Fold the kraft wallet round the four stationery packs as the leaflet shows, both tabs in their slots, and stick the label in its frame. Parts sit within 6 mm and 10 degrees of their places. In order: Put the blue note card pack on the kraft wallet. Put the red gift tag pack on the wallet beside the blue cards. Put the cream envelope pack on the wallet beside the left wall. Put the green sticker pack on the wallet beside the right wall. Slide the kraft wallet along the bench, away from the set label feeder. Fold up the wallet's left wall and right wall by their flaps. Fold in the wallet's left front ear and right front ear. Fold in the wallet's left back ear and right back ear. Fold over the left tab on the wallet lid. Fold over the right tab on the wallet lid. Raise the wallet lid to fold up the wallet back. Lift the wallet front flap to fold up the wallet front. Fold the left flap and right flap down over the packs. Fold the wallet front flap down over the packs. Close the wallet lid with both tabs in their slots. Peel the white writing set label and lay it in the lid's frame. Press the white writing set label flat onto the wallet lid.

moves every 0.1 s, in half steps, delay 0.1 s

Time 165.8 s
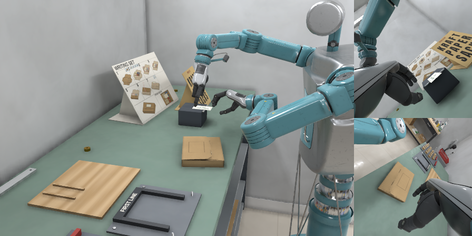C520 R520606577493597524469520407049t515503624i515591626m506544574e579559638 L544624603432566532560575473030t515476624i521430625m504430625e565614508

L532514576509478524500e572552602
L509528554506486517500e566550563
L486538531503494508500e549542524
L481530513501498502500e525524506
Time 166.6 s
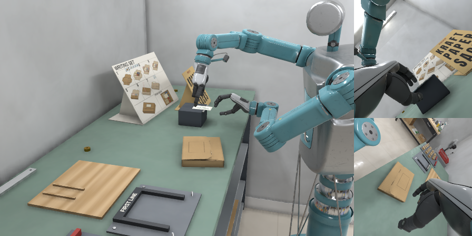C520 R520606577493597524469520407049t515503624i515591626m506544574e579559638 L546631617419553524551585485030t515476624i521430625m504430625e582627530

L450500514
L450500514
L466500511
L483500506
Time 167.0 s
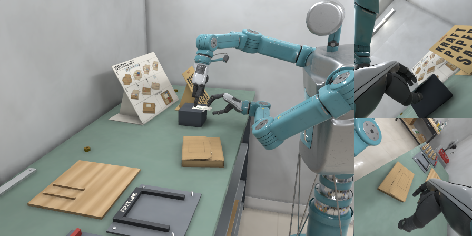C520 R520606577493597524469520407049t515503624i515591626m506544574e579559638 L537631620419553524551585485030t515476624i521430625m504430625e581625531

hold
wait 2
Lt500494500i500504500m500505500
hold
Lt500494500m500505500
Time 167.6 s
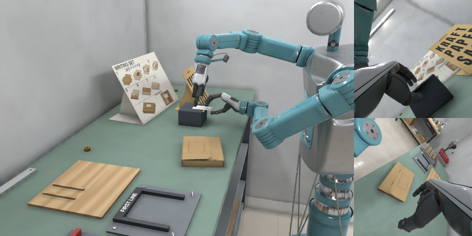C520 R520606577493597524469520407049t515503624i515591626m506544574e579559638 L536631620419553524551585485029t515475624i521431625m504431625e580625531

Lt500495500i500504500m500505500
Lt500496500i500504500m500505500
Lt500496500i500504500m500505500
Lt500495500i500504500m500505500
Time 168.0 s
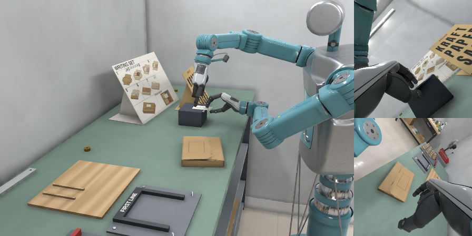C520 R520606577493597524469520407049t515503624i515591626m506544574e579559638 L536631620419553524551585485015t515468625i521436625m504438625e580625531

Li500504500m500505500
Lt500495500i500504500m500505500
Lt500495500i500504500m500505500
Lt500495500i500504500m500501500
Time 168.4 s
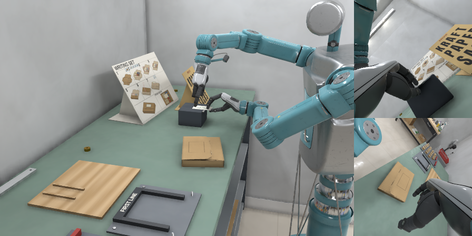C520 R520606577493597524469520407049t515503624i515591626m506544574e579559638 L536631620419553524551585485005t515463625i521441625m504444626e580625531

Lt500500499i500504500
Lt500501499i500505500
Lt500496499i500501500m500503499
Lt501490498i500502499
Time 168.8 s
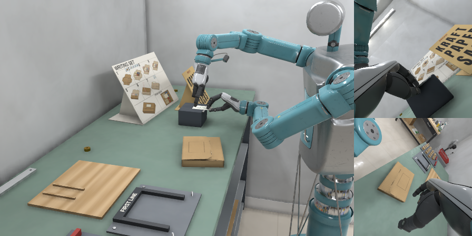C520 R520606577493597524469520407049t515503624i515591626m506544574e579559638 L536631620419553524551585485003t515462625i521445626m504444626e580625531

Lt501485496i499504498m500504498
Li499506497m500505498
Lt501490497i499507497m501507497
hold
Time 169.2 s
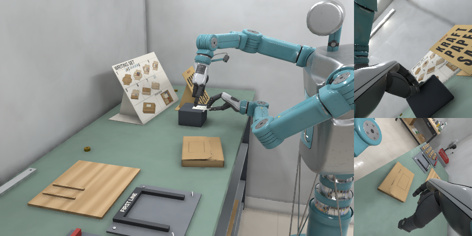C520 R520606577493597524469520407049t515503624i515591626m506544574e579559638 L536631620419553524551585485000t515458624i521444626m504444626e580625531

hold
L500490500t501492497
L504474499e489490500
L509456497e485486499
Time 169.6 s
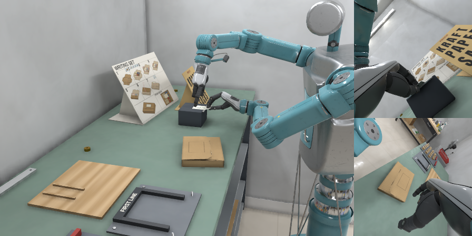C520 R520607577493597524469520407049t515503624i515591626m506544574e579559638 L536629620419553524551585485000t515457624i521445625m505445626e580624531

R498498501 L518444496e487484499
R486494503 L518432491500502500500e485482499
R470492505 L519428487499504496500e476472494
R463490505 L515442467495512487500e465476468
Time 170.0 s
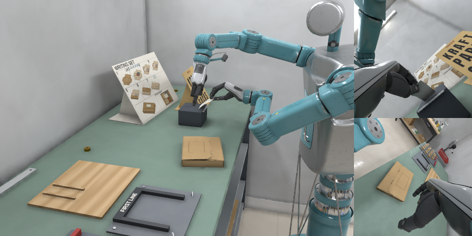C520 R518606578493597523469520407049t515503624i515591626m506544574e579559637 L540617619419554525551584484000t515457624i521446625m505446625e577621531

R466490506 L513462448492520477500e463486441
R472492504 L508478442490524474500e469494426
R476492505 L506486442490524474500e474494424
R482496502 L504492441491526476500e477492421
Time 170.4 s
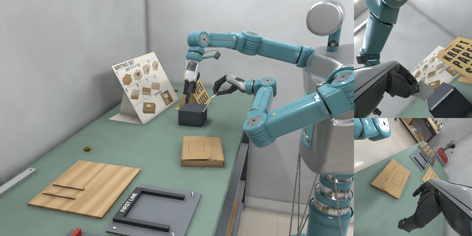C520 R511604579493597523469520407049t515503624i515591626m506544574e577560631 L543609608434567533561574471000t515457624i521446625m505446625e570617520

R486498503 L499494439489526476500e478486418
R490498502 L495496436487526475500e481480415
R492496501 L494498436485526476500e485474414
L491500435485526478500e489470412
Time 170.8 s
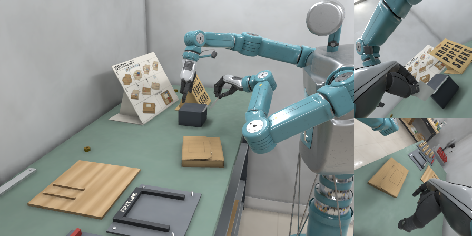C520 R508603579493597523468520407049t515503624i515591626m506544574e577560627 L543609595454581537565559453000t515457624i521446625m505446625e565614502

L487502435485528478500
R502502499 L483504432485528478500
R504506500 L481504430487530481500
R508512499 L475506426490532484500
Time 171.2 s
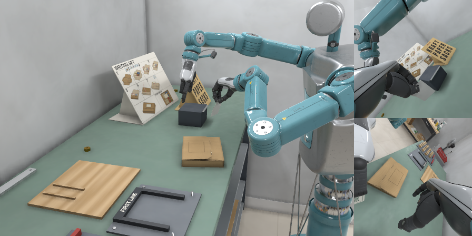C520 R508603579493597524469520407049t515503624i515591626m506544574e577560626 L541610580475590535561543434000t515457624i521446625m505446625e564608482

R510516498 L466506421493534486500
R514520497 L461508418498536488500
R518526498 L457510418504538492500
R520530497 L454514421512536498500
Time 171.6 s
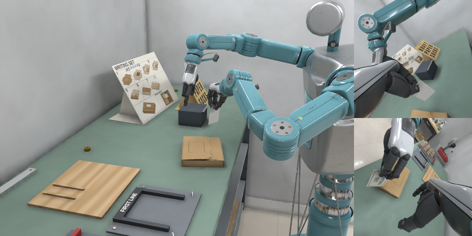C520 R510607579493597524468520407049t515503624i515591626m506544574e577561630 L535611563492593536545535418000t515457624i521446625m505446625e569600463

R521532499 L454518427520532501500
R520530497 L458522437525526504500
R520528497 L463524445529520504500
R518524498 L468524454534514505500
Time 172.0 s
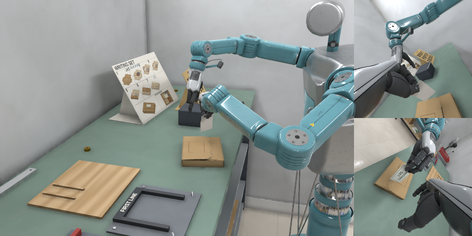C520 R515613578493597524468520407049t515503624i515591626m506544574e577564635 L525615548500586551527549417000t515457624i521446625m505446625e577603455

R516524496 L472524464536512504500
R514522497 L476526469536510504500
R515522499e501500508 L476528470536508504500
R514520497 L477526472536506504500
